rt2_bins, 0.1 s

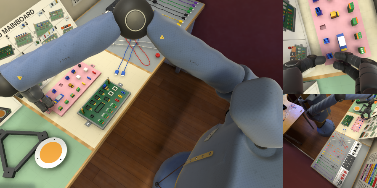R 853 187 765, 10 -22 -97, -95 27 -16, 20, tips 0 -23 158, 15 20 160, -15 20 160. Base. Camera 233 352 1618, 27 -44 -85, -83 -56 3

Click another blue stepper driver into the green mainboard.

0 128 129 131 128 128 128 222 128 128 128 128 128 128 128 128 128 128 128 128
